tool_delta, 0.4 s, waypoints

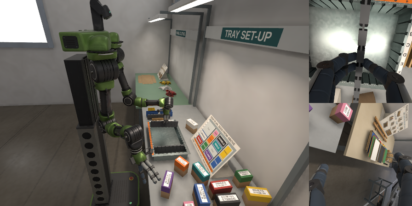R -8 656 484, 49 63 -60, 40 -77 -49, 126, tips 0 -75 146, 12 74 147, -12 74 147. L 113 787 1189, -5 100 -4, -12 4 99, 6, tips 0 11 144, 12 -13 146, -12 -13 146. Base. Camera 1791, 1 45 89, 100 -2 0

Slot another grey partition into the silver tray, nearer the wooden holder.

R500500500t500500500i500500500m500500500 L499489503501500500494t500477488i500520490m500522489 B500500500
